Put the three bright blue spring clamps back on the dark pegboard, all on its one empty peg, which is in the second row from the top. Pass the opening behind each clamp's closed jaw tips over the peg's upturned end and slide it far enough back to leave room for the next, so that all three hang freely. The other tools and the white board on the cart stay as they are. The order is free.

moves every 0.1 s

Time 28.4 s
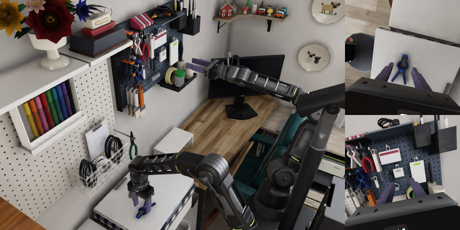C536 R518657574416500554554498584050e648676497 L463786462500600500416500554060e530683423

R501498498 L501498498
hold
hold
hold
L500508499
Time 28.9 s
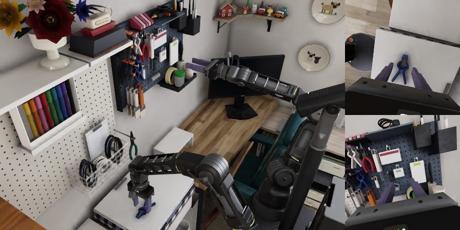C536 R518657574416500554554498584050e648676497 L463786461500600500416500554060e530683423

L500515499
L500515499
L500511499
hold
L501501499
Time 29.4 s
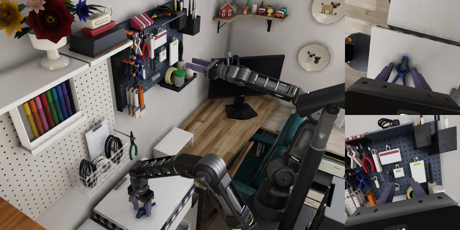C536 R518657574416500554554498584050e648676497 L462792461500600500416500554060e528685424

hold
hold
L500499499500500500472
hold
hold
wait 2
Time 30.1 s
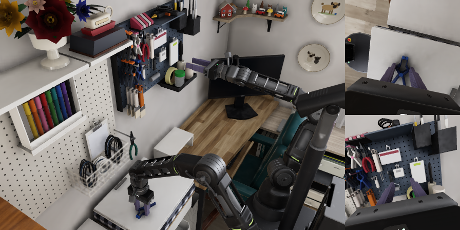C536 R518657574416500554554498584050e648676497 L462792461500600500416500554043e528685425

hold
hold
hold
L501486499500500502500
L501471500499502504500e514490496
L501460503498506508500e522486495
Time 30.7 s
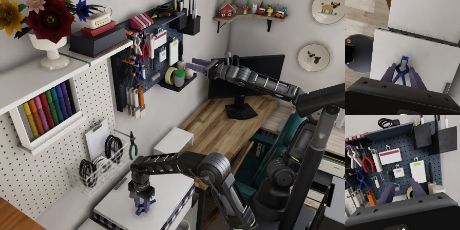C536 R518657573416500554554498584050e648676497 L462784462496600499417497556043e531683423

L502454506497509512500
L504452510496510514500
L505453512495511515500
L506453514496511515500
L507454516496511515500
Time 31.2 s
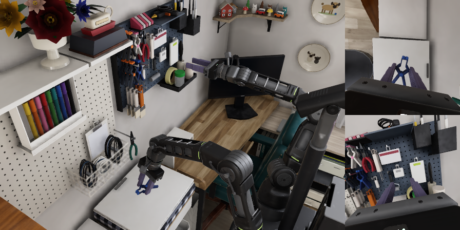C536 R518657574416500554554498584050e648676497 L465758468468595497434480572043e547674417

L507455517496511515500
L508455518496511516500
L509455519496511516500
L510455520496510515500
L510455520496510515500
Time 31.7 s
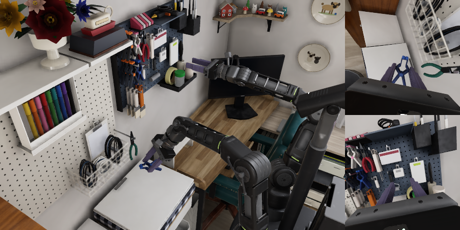C536 R518657574416500554554498584050e648676497 L470733480442581500458470585043e559670412

L510455520496511515500
L510454521497511515500
L510455521497511516500
R500499498 L511455520496511516500
L511454520496511515500
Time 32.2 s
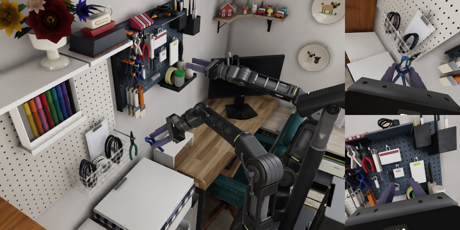C536 R518657574416500554554498584050e648676497 L476708492422562510487468594043e568670410

L511454521497511515500
L511454522497511516500
L511454522497511516500
L510454522496511515500
L510454523496511515500
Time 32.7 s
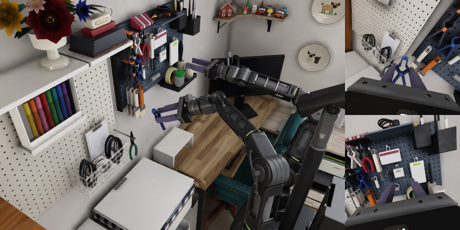C536 R518657574416500554554498584050e647676497 L482682504411539525515475595043e572670410

L509455523497511515500e509501504
L507454524497511516500
L506454525497511516500
L503455526497511515500
L499456528497512515500
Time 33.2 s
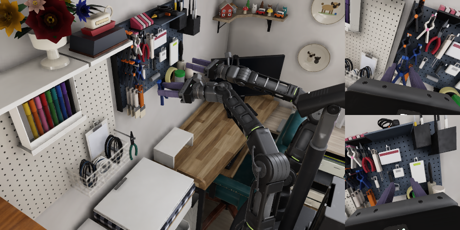C536 R518657574416500554554498584050e647676497 L485658519410515542540489591043e574671414

L492461529497512515500
L486467529498511515500
L482479524499507510500
L482490516499504505500
L488497507
